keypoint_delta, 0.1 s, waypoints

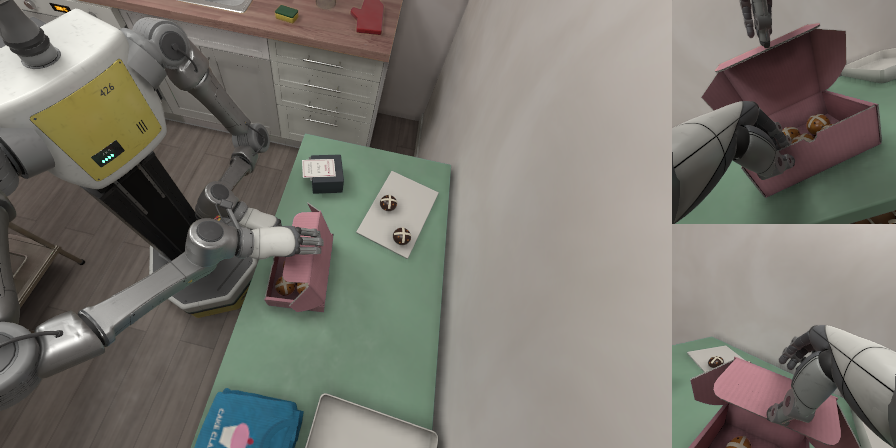R -41 720 321, 43 85 29, 90 -42 -11, 65, tips 11 5 134, 25 87 135, 6 87 135, -12 87 131. L -132 908 374, 30 91 -29, -93 34 10, 0, tips 17 -42 134, 25 -57 135, 6 -55 135, -11 -46 61. Base. Camera 976, 5 89 45, 100 -6 0

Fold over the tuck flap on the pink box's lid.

R510470495504498499496502501t501505500i500501500m500499500r500499500 L499500500501499500501499500t502484493i498509496m500508496r500499500 B500500500
